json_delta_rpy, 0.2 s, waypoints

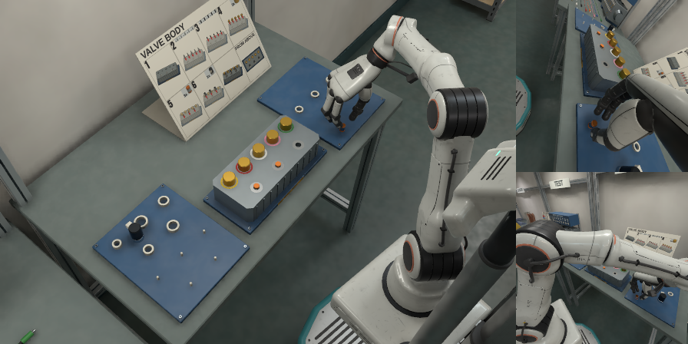R 527 -189 54, 0 0 -100, 32 95 0, 27, tips 21 42 177, 34 91 178, 9 90 178, -14 57 94, -30 56 85. Base. Camera -111 679 1224, 45 -38 -81, -64 -77 0

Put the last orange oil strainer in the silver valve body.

{"arm": {"position": {"x": 0.1, "y": 1.8, "z": -15.9}, "rotation": {"roll": 0.0, "pitch": -0.2, "yaw": 0.1}, "thumb": {"thumb_x": 0.1, "thumb_y": -0.1, "thumb_z": 0.0}, "index": {"index_x": 0.0, "index_y": -0.4, "index_z": -0.1}, "middle": {"middle_x": 0.0, "middle_y": 1.0, "middle_z": 0.0}, "ring": {"ring_x": -0.1, "ring_y": 0.0, "ring_z": 0.1}, "little": {"little_x": 0.9, "little_y": -0.9, "little_z": -1.7}}, "base": {"forward": 0.6, "left": -0.3, "turn_left": 0.0}}
